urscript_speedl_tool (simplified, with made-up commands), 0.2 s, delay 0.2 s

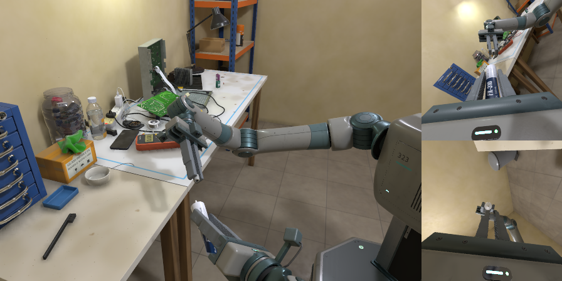R -36 430 604, 21 31 -93, 61 70 37, 14. L -11 453 475, -54 11 83, 69 63 36, 35. Camera 586, 0 48 88, 100 -1 0

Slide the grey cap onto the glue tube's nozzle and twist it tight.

right: speedl(in_tool([-0.009, -0.003, 0.059, 0.04, -0.03, -0.03]), a=5)
right: rq_move(233)
left: speedl(in_tool([0.020, 0.009, 0.010, -0.05, 0.08, 0.08]), a=5)
left: rq_move(193)
